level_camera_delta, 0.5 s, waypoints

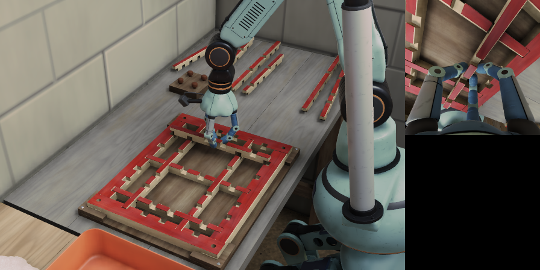R 37 835 1160, -3 100 -7, 48 7 87, 16, tips 0 -19 146, 12 9 144, -12 9 145. Base. Camera 889, 0 58 82, 100 0 0

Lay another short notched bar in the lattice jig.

R500509500500500500484t500506497i496496498m502496498 B500500500
